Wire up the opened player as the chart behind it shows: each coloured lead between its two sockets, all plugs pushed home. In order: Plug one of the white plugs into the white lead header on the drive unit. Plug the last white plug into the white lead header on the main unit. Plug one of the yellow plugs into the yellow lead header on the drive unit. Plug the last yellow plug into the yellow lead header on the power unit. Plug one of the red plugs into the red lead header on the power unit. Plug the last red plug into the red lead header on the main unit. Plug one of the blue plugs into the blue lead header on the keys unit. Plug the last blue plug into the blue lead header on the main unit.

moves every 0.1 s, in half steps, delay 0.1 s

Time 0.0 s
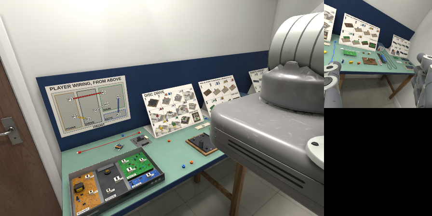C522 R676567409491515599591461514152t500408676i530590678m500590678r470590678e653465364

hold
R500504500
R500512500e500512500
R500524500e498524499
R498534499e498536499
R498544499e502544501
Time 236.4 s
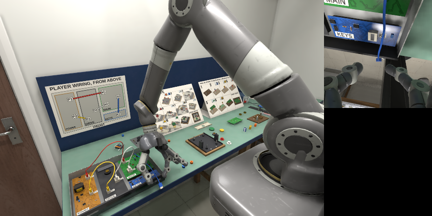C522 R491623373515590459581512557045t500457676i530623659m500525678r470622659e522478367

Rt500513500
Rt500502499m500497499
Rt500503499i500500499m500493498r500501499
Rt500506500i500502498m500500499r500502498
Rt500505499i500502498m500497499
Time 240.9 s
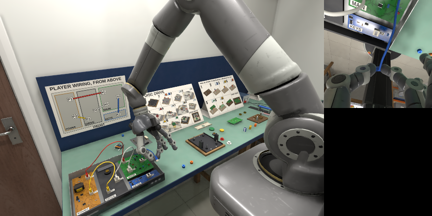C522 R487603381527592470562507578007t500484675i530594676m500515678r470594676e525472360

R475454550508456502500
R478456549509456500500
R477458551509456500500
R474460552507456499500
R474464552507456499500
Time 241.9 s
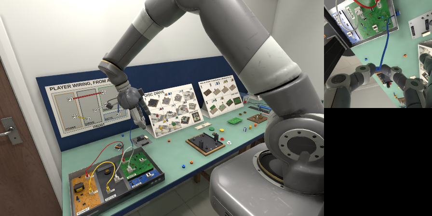C522 R473582412532594509483496599007t500484675i530594676m500515678r470594676e524471358

R470484561505456507500
R472484555506460505500
R478484549507466504500
R481478533505478503500
R487472522502490501500
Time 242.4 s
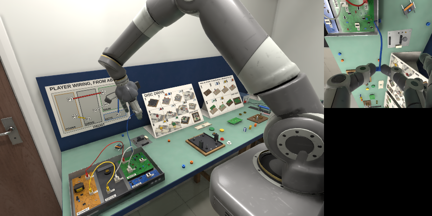C522 R465578427522595524449491586007t500484675i530594676m500515678r470594676e525472360

R492468516502496501500
R495470515
R498480508
R499492502
hold
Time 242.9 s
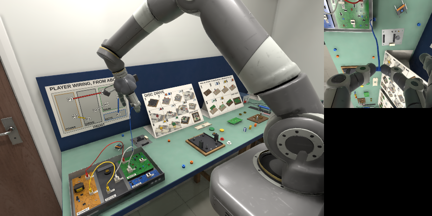C522 R463571430521594525446489584007t500484675i530594676m500515678r470594676e525472361

hold
hold
hold
R500492500
R500484500
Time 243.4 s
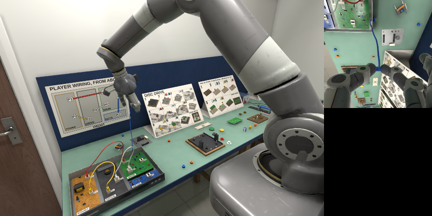C522 R463571430521594525447489584007t500484675i530594676m500515678r470594676e525472361

R500480500
R500480500
R499478502
R498476504
R496476507
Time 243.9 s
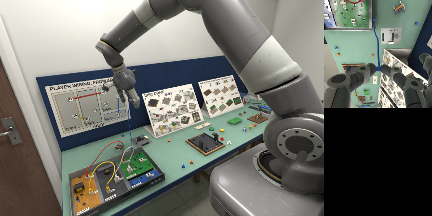C522 R463565431521594525447489584007t500484675i530594676m500515678r470594676e526471360

R494478513
R492482516
R489484517
R488486519
R487488522
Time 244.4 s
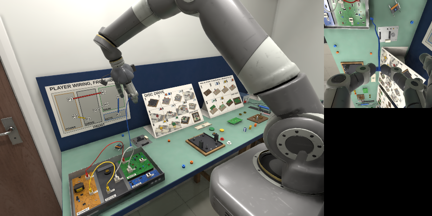C522 R460560434521594525447489584007t500484675i530594676m500515678r470594676e525472361

R485494526
R485496526
R487500522
R489500517
R491500513
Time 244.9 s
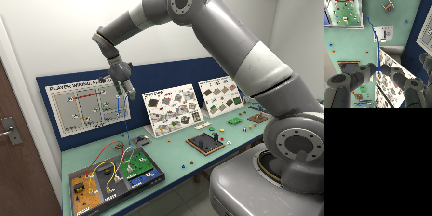C522 R456559441521595525447490584007t500484675i530594676m500515678r470594676e521478365

R493498514
R495500511
R496500507
R496498503
hold
